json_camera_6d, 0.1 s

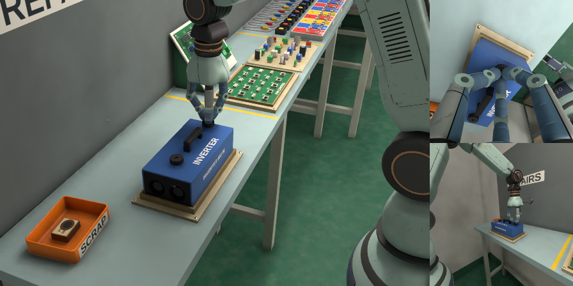R -15 -63 1018, -1 84 54, 90 24 -37, 3, tips 0 -10 146, 8 4 146, -9 4 147. Base. Camera 613, 0 -84 -54
{"arm": {"position": [-0.015, -0.063, 1.018], "rotation": [0.443, -0.483, 0.755, 0.897, 0.244, -0.369], "gripper": 0.003, "thumb": [0.000, -0.010, 0.146], "index": [0.008, 0.004, 0.146], "middle": [-0.009, 0.004, 0.147]}, "base": [0.000, 0.000, 0.000]}

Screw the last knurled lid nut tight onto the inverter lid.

{"arm": {"position": [-0.015, -0.055, 1.023], "rotation": [0.474, -0.476, 0.741, 0.881, 0.253, -0.400], "gripper": 0.009, "thumb": [0.000, -0.012, 0.148], "index": [0.009, 0.008, 0.147], "middle": [-0.010, 0.007, 0.148]}, "base": [0.000, 0.000, 0.000]}
